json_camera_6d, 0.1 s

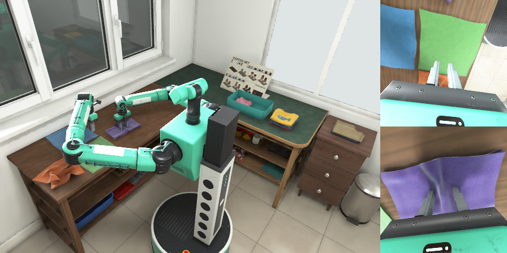R -474 4 1944, -6 80 60, 67 -41 62, 40. L -593 12 1637, -5 80 60, 79 40 -47, 18. Base. Camera 1963, 5 -80 -60
{"right": {"position": [-0.474, 0.004, 1.944], "rotation": [-0.742, -0.435, 0.511, 0.668, -0.414, 0.618], "gripper": 0.040}, "left": {"position": [-0.593, 0.012, 1.637], "rotation": [0.615, -0.450, 0.647, 0.787, 0.400, -0.469], "gripper": 0.018}, "base": [0.000, 0.000, 0.000]}

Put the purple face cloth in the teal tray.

{"right": {"position": [-0.474, 0.008, 1.946], "rotation": [-0.742, -0.433, 0.512, 0.668, -0.416, 0.617], "gripper": 0.035}, "left": {"position": [-0.594, 0.012, 1.637], "rotation": [0.615, -0.450, 0.648, 0.787, 0.400, -0.470], "gripper": 0.018}, "base": [0.000, 0.000, -0.001]}
